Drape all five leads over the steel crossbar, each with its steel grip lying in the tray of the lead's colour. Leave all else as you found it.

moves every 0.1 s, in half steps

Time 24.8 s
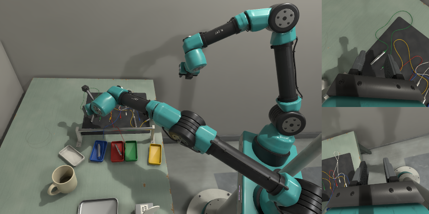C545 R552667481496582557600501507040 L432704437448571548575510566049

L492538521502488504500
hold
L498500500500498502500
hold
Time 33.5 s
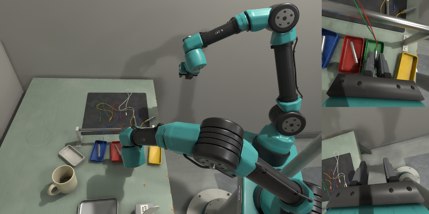C545 R552667481496582557600501507040 L491711390491573568599500513011

hold
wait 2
L497522506
L495540513
L497538510
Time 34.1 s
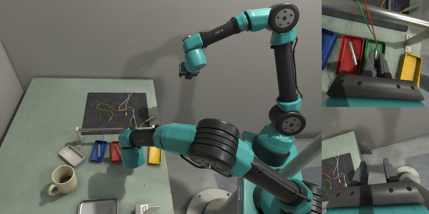C545 R552667481496582557600501507040 L490716392491573568599500513011

L499524506500500500510
L498512502
hold
hold
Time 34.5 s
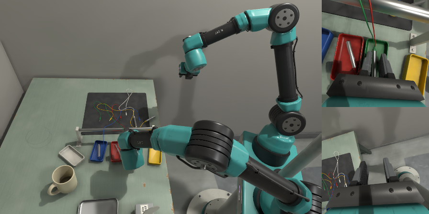C545 R552667481496582557600501507040 L490719392491573568599500513021

hold
hold
hold
L499470506498500500500
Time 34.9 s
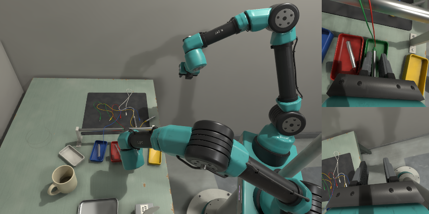C545 R552667481496582557600501507040 L490719392491573568599500513021

L495438513496500498520
L494416521494500499500
L491412531492498499500
L491412549492498499500
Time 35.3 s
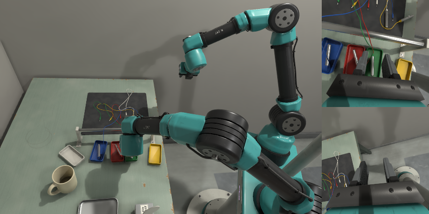C545 R552667481496582557600501507040 L489702397491576564599500514041

L493426565490500497500
L498450581488498497500
L504478592488496497500
L508508596488494499500
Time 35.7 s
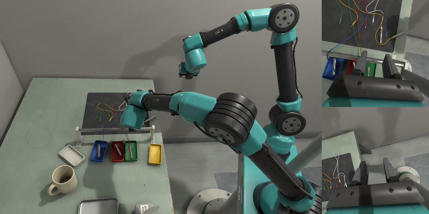C545 R552667481496582557600501507040 L488691414492582557599498515041

L512530595488494499500
L513550585488494499500
L510562579488492499500
L506566562488492499500
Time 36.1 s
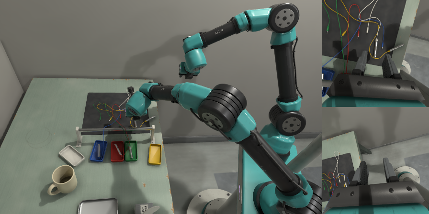C545 R552667481496582557600501507040 L491701433490587549598499520041

L502562542490494499500
L500538520
L501514506498498500500
hold
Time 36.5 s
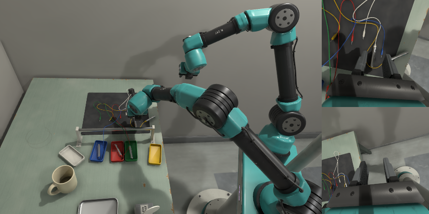C545 R552667481496582557600501507040 L491709439490589544597500523041

hold
L498522502500498500485
L497544506500494500500
L496550504
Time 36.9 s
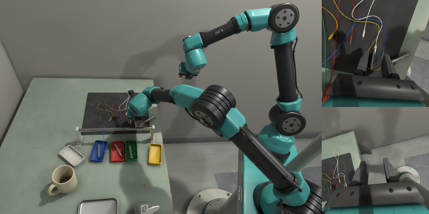C545 R552667481496582557600501507040 L491714440489589544597500526030

L498540502
L498528500
L500520502
hold
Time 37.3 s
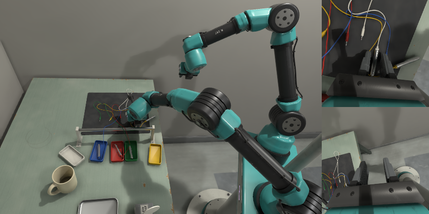C545 R552667481496582557600501507040 L490721440488589544597500526026

L500502500
L500500500500498500475
hold
L500500500
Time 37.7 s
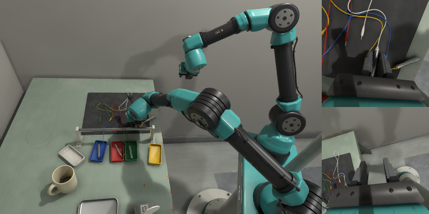C545 R552667481496582557600501507040 L490721440488589544596500527013

hold
hold
hold
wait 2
L495480509
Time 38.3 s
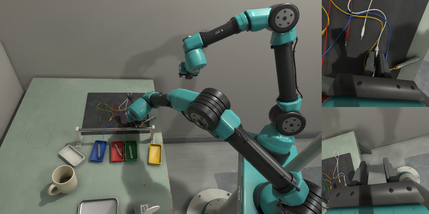C545 R552667481496582557600501507040 L490721440488589543596500527011

L488456515
L468430503498494502500
L450416483498488504500
L440418464498486504500
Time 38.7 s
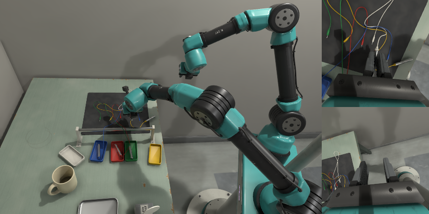C545 R552667481496582557600501507040 L484707440485589542595502531011

L434434449498486504500
L429446435498484504500
L430456427498484504500
L431466419496484504500
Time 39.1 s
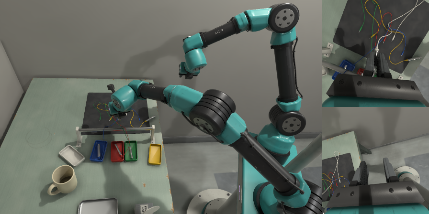C545 R552667481496582557600501507040 L467694424476589538590505543011

L433472415496484504500
L436476410496482504500
L440482408496484504500
L446486403494486505500
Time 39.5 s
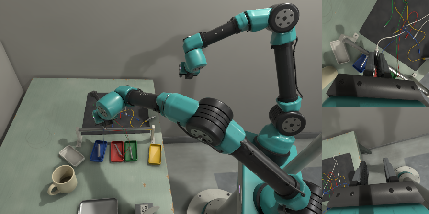C545 R552667481496582557600501507040 L453689404469589533584509554011

L451488401494486503500
L455488398496486502500
L459492398496488502500
L461492396494488503500
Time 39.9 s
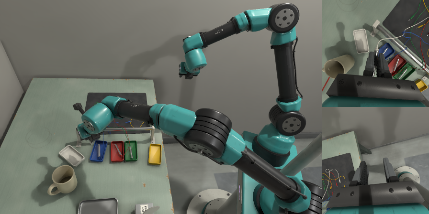C545 R552667481496582557600501507040 L443687381465590526578513561011

L461492397494488505500
L453494400494486505500
L447504417494484505500
L447536473498486504500
